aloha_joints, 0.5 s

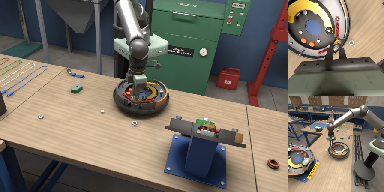R joints 57 54 38 75 -34 63 -89, 552 -366 903, 0 0 -100, 96 -27 0, 16. Torso joints 510. Base. Camera 1275 -892 1507, -65 51 -56, 58 81 7
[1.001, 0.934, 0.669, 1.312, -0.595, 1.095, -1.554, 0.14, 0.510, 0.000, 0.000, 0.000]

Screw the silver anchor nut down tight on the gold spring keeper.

[0.873, 0.879, 0.431, 1.309, -0.383, 1.034, -0.528, 0.00, 0.511, 0.000, 0.000, 0.000]
